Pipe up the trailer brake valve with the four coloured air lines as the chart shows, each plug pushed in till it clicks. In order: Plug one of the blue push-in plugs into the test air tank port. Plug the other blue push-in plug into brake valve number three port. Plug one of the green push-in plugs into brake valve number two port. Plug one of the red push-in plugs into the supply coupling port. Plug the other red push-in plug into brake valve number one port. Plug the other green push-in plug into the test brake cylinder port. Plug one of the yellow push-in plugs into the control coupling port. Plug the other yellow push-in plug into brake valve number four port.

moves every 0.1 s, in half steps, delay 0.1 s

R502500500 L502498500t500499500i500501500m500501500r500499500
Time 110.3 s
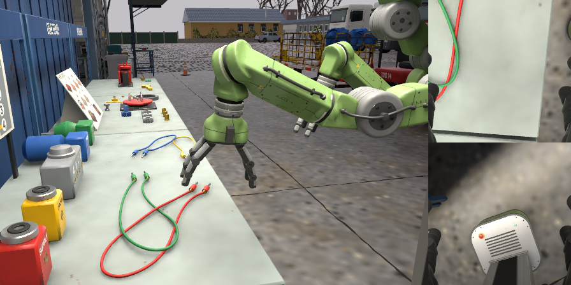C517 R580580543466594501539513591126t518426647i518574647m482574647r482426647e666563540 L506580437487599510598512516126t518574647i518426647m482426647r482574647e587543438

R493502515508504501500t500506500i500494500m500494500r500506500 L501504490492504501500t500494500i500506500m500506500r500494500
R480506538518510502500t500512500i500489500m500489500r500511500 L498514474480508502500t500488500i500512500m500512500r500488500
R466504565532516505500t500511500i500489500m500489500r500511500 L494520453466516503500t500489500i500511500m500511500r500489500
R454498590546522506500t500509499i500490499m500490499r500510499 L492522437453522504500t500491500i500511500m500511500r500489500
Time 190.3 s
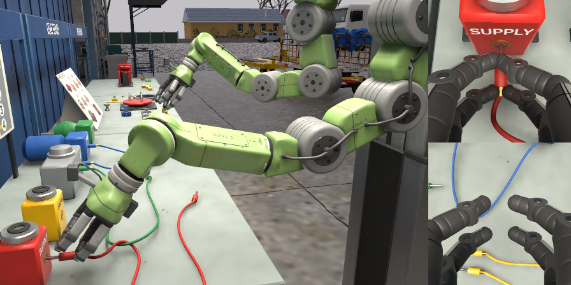C517 R459562573443577471455500589016t518484647i518516646m482516647r482484647e550544547 L438596395437577487480501598000t518502645i518494647m482493646r482511646e553556420

L500498498498500508500
L498498498496500518500
L498498498495500523500
L498494498495500525500
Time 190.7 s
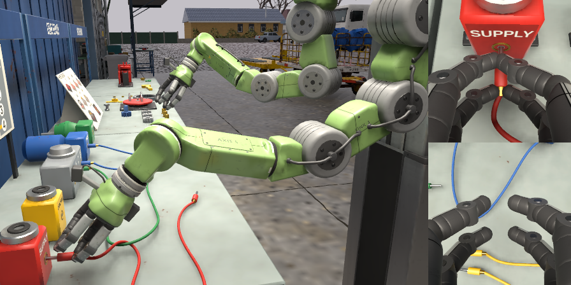C517 R459562573443577471455500589016t518484647i518516646m482516647r482484647e550544547 L438596395430570485480501598000t518502645i518494647m482493646r482511646e557560421

L497496497494500527500
L495498497494500529500
L495498497494500529500
L495494497494500527500
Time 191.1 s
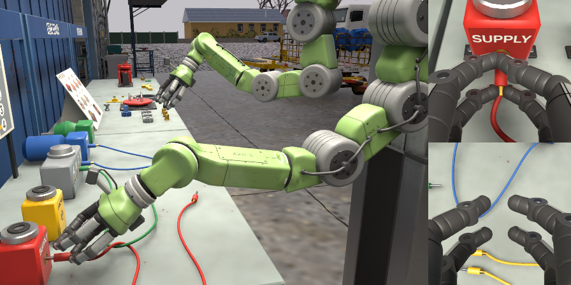C517 R459562573443577471455500589016t518484647i518516646m482516647r482484647e550544547 L437596394418554482480501598000t518502645i518494647m482493646r482511646e564565422

L487496495496500518500
L475496493
L467494491501500506500
L461494490r500446446
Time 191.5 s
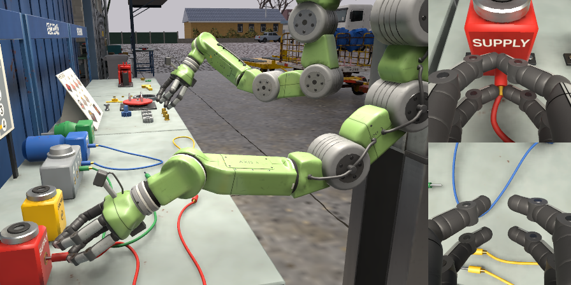C517 R460561573442576471455500589016t518484647i518516646m482516647r482484647e550544547 L436595394414548482480501598000t518502645i518494647m482493646r482511646e564566422

L467498491499500504500
L483496494m500553445
L491496496
L500496498
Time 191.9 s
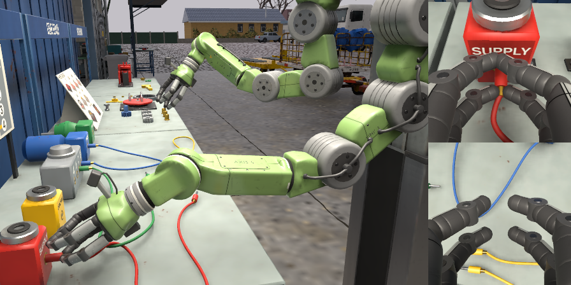C517 R460561573442577471455500589016t518484647i518516646m482516647r482484647e550544547 L434595394414548482480501598000t518502645i518494647m482493646r482511646e563565422

L502496498
hold
hold
hold
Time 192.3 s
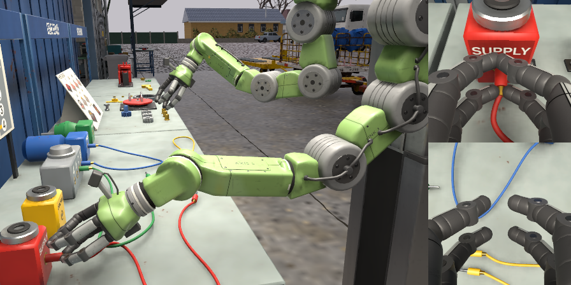C517 R459562573443577471455500589016t518484647i518516646m482516647r482484647e550544547 L434595394414548482480501598000t518502645i518494647m482493646r482511646e564566422

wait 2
Lt500462466i500555440m500552446r500446447
Lt500471478i500547459m500544463r500454464
Lt500494494i500519487m500518489r500479489
Lt500511501i500493499m500494500r500502500
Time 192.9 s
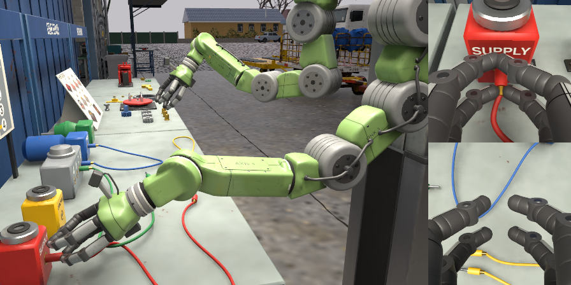C517 R459562573443577471455500589016t518484647i518516646m482516647r482484647e550544547 L435595394414547482480501598000t518503645i518494647m482493646r482511646e564566422

Lt500512502i500489500m500491501r500505501
Lt500509502m500490501r500506501
L502502498m500494501r500506501
Lm500498500r500502500
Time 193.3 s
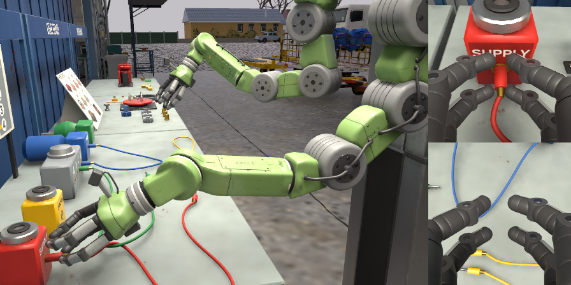C517 R459562573443577471455500589016t518484647i518516646m482516647r482484647e550544547 L434595394414547482480501598014t518515647i518485647m482484646r482515647e564566422

Lm500501500
Lr500499500
L504494499
L514476501501500494500
Re498498500 L529454506503500488500e510500502
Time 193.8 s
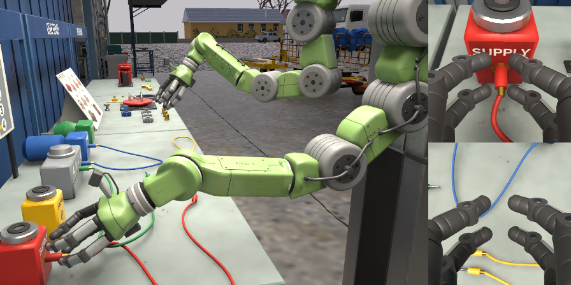C517 R459562573443577471455500589016t518484647i518516646m482516647r482484647e550544547 L435594394414548482480501598016t518516647i518484647m482484646r482516647e565565422

L557434512504500482500
L580426519505506477500
L583440532503522476500
L573462542500540482500
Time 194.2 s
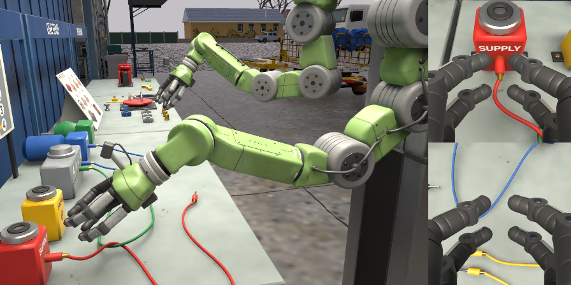C517 R459562573443577471455500589016t518484647i518516646m482516647r482484647e550544547 L448581398421559486484501599016t518516647i518484647m482484646r482516647e571564424

L556480545497550487500
L542492544495554493500
L536498543497556495500
L536498543497556493500
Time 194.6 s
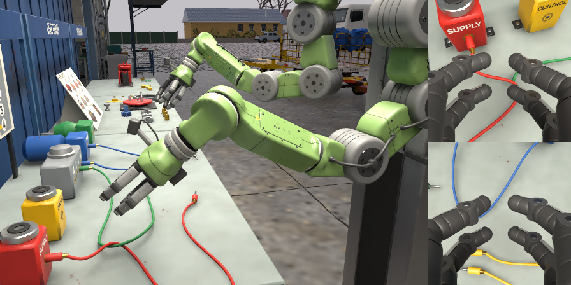C517 R459562573443577471455500589016t518484647i518516646m482516647r482484647e550544547 L459577408426566513520504598016t518516647i518484647m482484646r482516647e575563423

L537496545497554493500
L535496544497554495500
L535496544497556495500
L535496544497556495500
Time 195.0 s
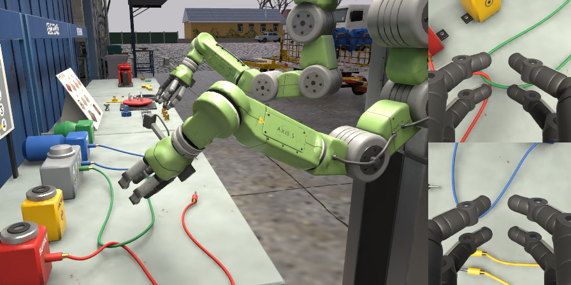C517 R459562573443577471455500589016t518484647i518516646m482516647r482484647e550544547 L467577419439569538557506582016t518516647i518484647m482484646r482516647e573560421

L533496544497554495500
L533498546497554493500
L533496546497556493500
L535496546497556495500
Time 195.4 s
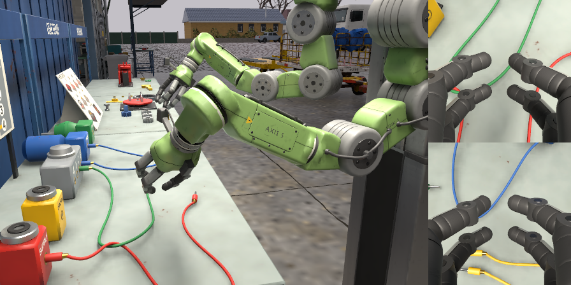C517 R459562573443577471455500589016t518484647i518516646m482516647r482484647e550544547 L475577430461573556585505553016t518516647i518484647m482484646r482516647e567555419

L535496546497556495500
L533496546497554495500
L531498546497550495500
L528498541497546495500
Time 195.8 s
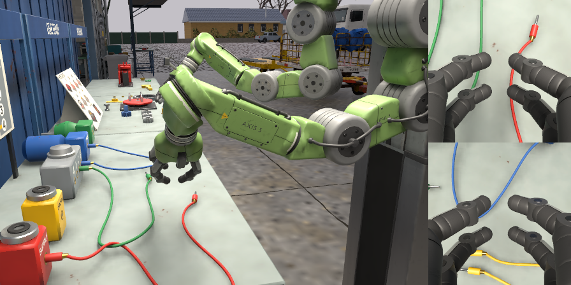C517 R459562573443577471455500589016t518484647i518516646m482516647r482484647e550544547 L483576440488575565599503514016t518516647i518484647m482484646r482516647e561549420

L524496532499538496500
L518496522498528498500
L510498510498514498500
L505498503
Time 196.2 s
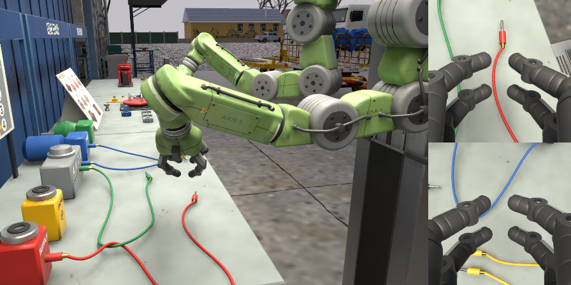C517 R459562573443577471455500589016t518484647i518516646m482516647r482484647e550544547 L487576447507577564599500489016t518516647i518484647m482484646r482516647e557544422

hold
hold
L505514513502498500500e509504506
L507530532502496500500
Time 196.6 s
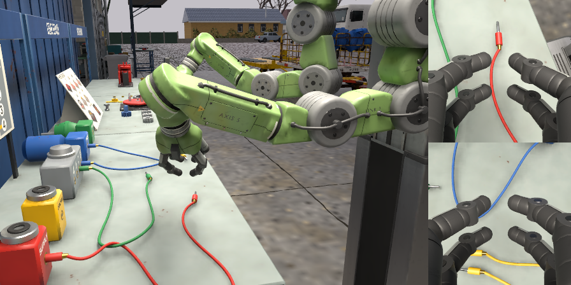C517 R459562573443577471455500589016t518484647i518516646m482516647r482484647e550544547 L487576447507576564599500489016t518516647i518484647m482484646r482516647e558544422

L508544547500496500500
L509550555500494502500
L510552559500492502500
L512556560500492500500
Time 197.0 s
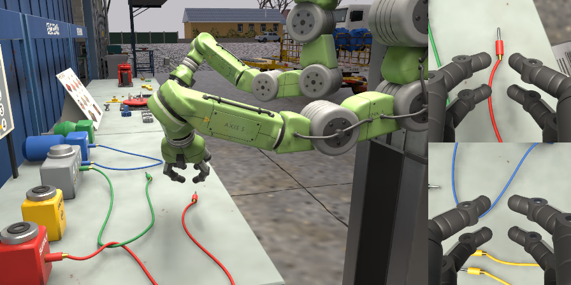C517 R459562573443577471455500589016t518484647i518516646m482516647r482484647e550544547 L489586458505576564600500493016t518516647i518484647m482484646r482516647e562552427

L511558555500494500500
L508560547502494500500
L505552532
L505540515
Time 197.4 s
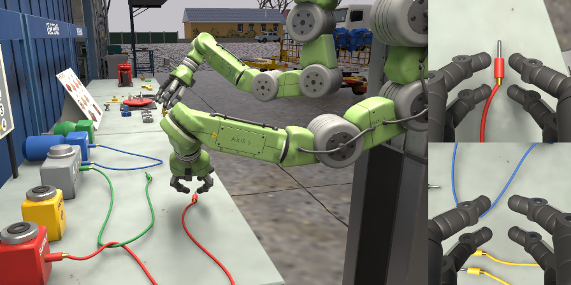C517 R459562573443577471455500589016t518484647i518516646m482516647r482484647e550544547 L490599470502576565600499497016t518516647i518484647m482484646r482516647e566559430

L503528507
L503520503
L502510500
hold
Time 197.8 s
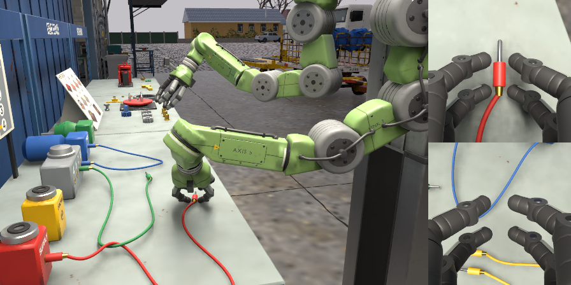C517 R459562573443577471455500589016t518484647i518516646m482516647r482484647e550544547 L490605472502576565600500497016t518516647i518484647m482484646r482516647e566560430

L502502498
hold
Lt500497500i500503500m500502500r500497500
Lt500495500i500506500m500505500r500495500
Lt500495500
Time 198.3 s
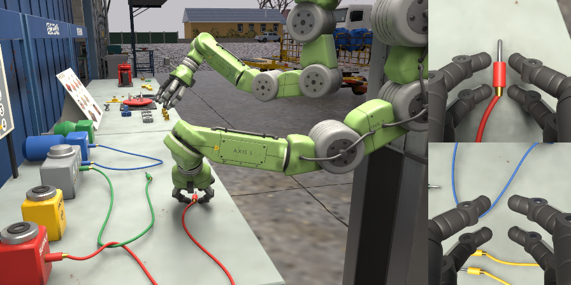C517 R459562573443577471455500589016t518484647i518516646m482516647r482484647e550544547 L490605472502576565600500497013t518514647i518485647m482485646r482516647e566560430

Lt500495500i500506500m500505500r500495500
Lt500495500i500506500m500505500r500495500
Lt500495500i500506500m500505500r500495500
Lt500496498i500507497m500507497r500493497
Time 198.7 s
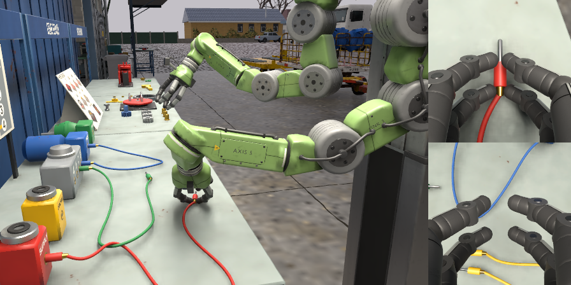C517 R459562573443577471455500589016t518484647i518516646m482516647r482484647e550544547 L490605472502576565600500497000t518507647i518492647m482490647r482512647e566560430

Lt500492497i500511495m500512495r500487495
Lt500492496i500512494m500513494r500486494
Lt500491496i500513494m500514494r500485494
Lt500491495i500514493m500515493r500484493
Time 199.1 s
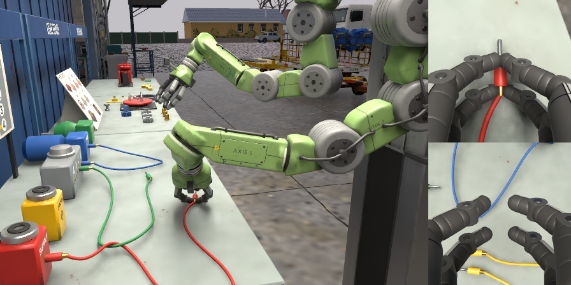C517 R459562573443577471455500589016t518484647i518516646m482516647r482484647e550544547 L490605472502576565600500497000t518506646i518494646m482492646r482511647e566560430

Lt500490496i500515493m500516493r500482493
Lt500489495i500517492m500517492r500481492
Lt500488494i500518491m500518491r500480491
Li500519490m500519490r500479490
Lt500487493i500520489m500520490r500478490
L502500498t500486493i500521488m500522489r500477489
L502490498t500485492i500522487m500523488r500475488
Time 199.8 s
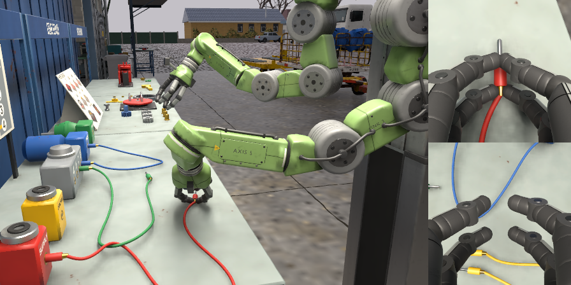C517 R459562573443577471455500589016t518484647i518516646m482516647r482484647e550544547 L490605472502576565600500497000t518505646i518495646m482492646r482511647e566560430

L500474498500498502500t500484492i500524487m500524487r500475487
L497442497500494502500t500484491i500525486m500525486r500474486
L493420494500486500500t500483490i500526485m500526485r500473485
L483436492500472500500t500482490i500527484m500527484r500471484
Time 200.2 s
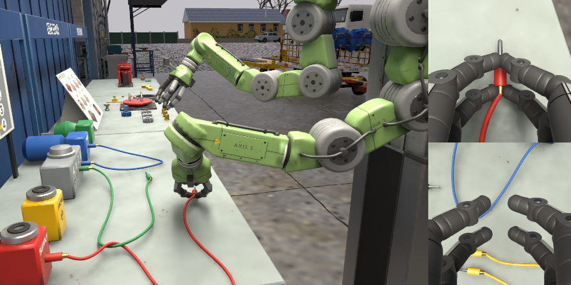C517 R459562573443577471455500589016t518484647i518516646m482516647r482484647e550544547 L489596472499576565600501501000t518505646i518495646m482492646r482510647e567557430

L473466490500460500500t500481489i500528482m500529483r500470483
L468484489502454498500i500529482m500530482r500469482
L466492489502452500500t500480488i500530481m500531481r500468481
L468494489500452500500t500479487i500531479m500532480r500467480
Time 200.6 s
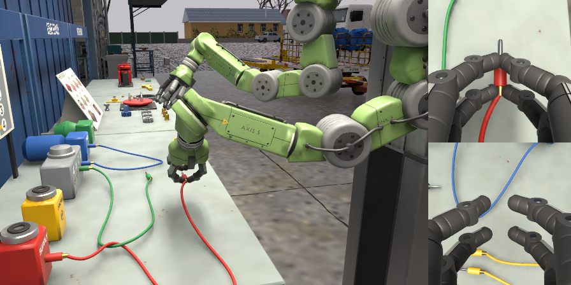C517 R459562573443577471455500589016t518484647i518516646m482516647r482484647e550544547 L482589469480576562595499531000t518505646i518495646m482492646r482510647e571558430

L468494489500452500500t500478487i500532479m500533479r500466479
L467492491500452502500t500478486i500533477m500534478r500465478
L469494491500452502500t500477486i500534477m500535477r500464477
L467494491500452502500t500476485i500535475m500536476r500464476
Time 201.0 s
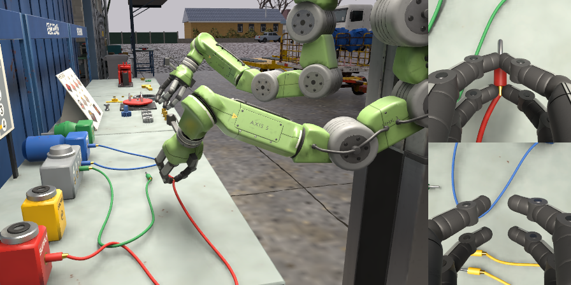C517 R459562573443577471455500589016t518484647i518516646m482516647r482484647e550544547 L474588467460576550578499563000t518504646i518495646m482492646r482510647e574559431

L467494491500452500500i500536474m500537475r500463475
L467494491500452500500t500475484i500537473m500538474r500462474
L465494490500452502500t500474483i500537472m500538473r500461473
L467494491500452502500t500474482i500538471m500539472r500460472
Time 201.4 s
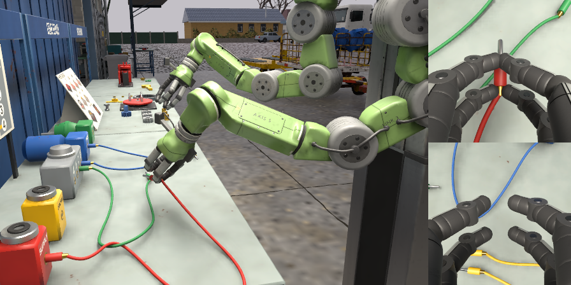C517 R459562573443577471455500589016t518484647i518516646m482516647r482484647e550544547 L465587465444576533550499587000t518504646i518495646m482492646r482510646e574559434

L467494491500452500500t500473482i500539470m500540471r500459471
L465492492500452500500t500472481i500540469m500541469r500458469
L465492492500452500500i500541467m500542468
Re500498500 L465494492498452500500t500471480m500543467r500457467e460492526
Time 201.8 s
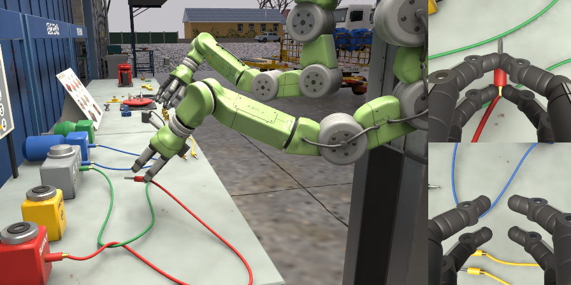C517 R459562573443577471455500589016t518484647i518516646m482516647r482484647e550544547 L457586462436576511516499599000t518504645i518495646m482492646r482510646e568556438

L467494493498454502500t500471479i500542465m500543466r500456466
L473494492500460502500t500470478i500543464m500544465r500455465
L479492493500470500500t500469478i500544463m500545464r500454464
L491496496500482500500t500469477i500544462m500546462r500454463
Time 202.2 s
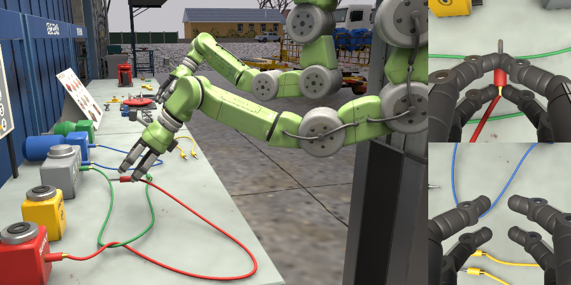C517 R459562573443577471455500589016t518484647i518516646m482516647r482484647e551544547 L450585460436576489484500599000t518504645i518495646m482492646r482510646e560554443

Lt500468476i500545460m500546461r500453461
Li500546459m500547460r500452460
Lt500467475i500546458m500548459r500452459
L502498498t500467474i500547457m500548457r500451458
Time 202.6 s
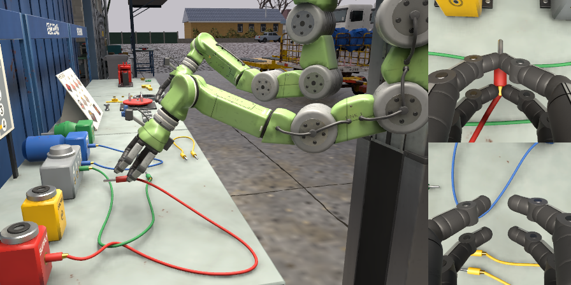C517 R459562573443577471455500589016t518484647i518516646m482516647r482484647e551544546 L449585460437576486479500598000t518504645i518495646m482492646r482510646e559553443

Lt500466473i500547456m500549456r500451456
Li500548455m500549455r500450455 B500494500
Lt500465472i500549453m500550454r500449454 B500484500
Li500549452m500550453r500449453 B500472500
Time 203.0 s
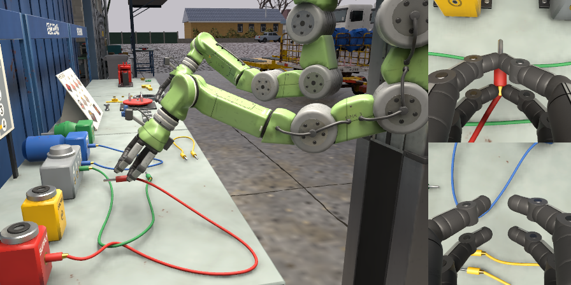C517 R459561575442577472455499589016t518484647i518516646m482516647r482484647e550544549 L448585462437576487479499598000t518503645i518495646m482492646r482510646e559553446

Lt500464471i500550451m500551451r500448452 B499462500
Lt500464470i500550449m500551450r500448450 B499455500
Lt500463469i500550448m500552449r500448449 B499450500
Lt500463468i500551447m500552447r500447448 B499448500
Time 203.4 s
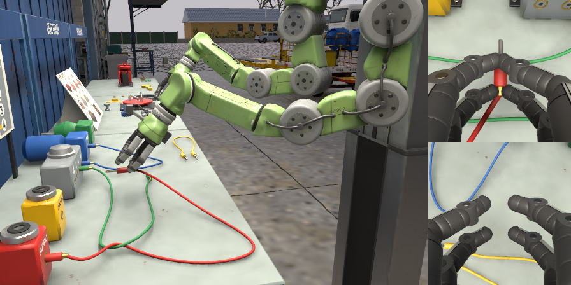C517 R455562595443577471455500589016t518484647i518516646m482516647r482484647e546544568 L444585482437576486479500598000t518503645i518495646m482492646r482510646e555553465

Lt500462468i500551446m500553446r500447447 B499448500
Lt500462467i500552444m500553445r500446445 B500451500
Lt500462466i500552443m500553443r500446444 B500457500
B499465500
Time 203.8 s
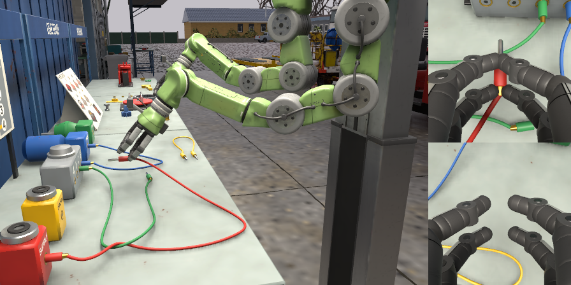C517 R450562616443577471455500589016t518484647i518516646m482516647r482484647e542544589 L440585503437576486479500598000t518503644i518495646m482492646r482510646e551553486

B499474500
Lt500462467 B500485500
hold
hold
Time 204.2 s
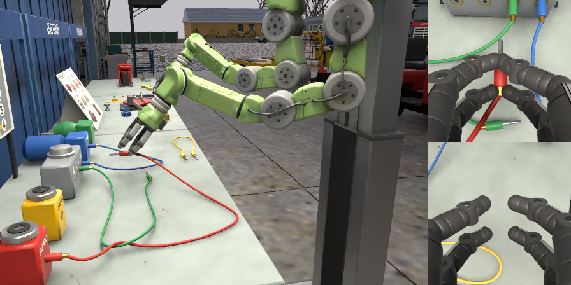C517 R449562624443577471455500589016t518484647i518516646m482516647r482484647e541544596 L438585511437576486479500598000t518503644i518494646m482492646r482510646e549554493

hold
hold
hold
hold
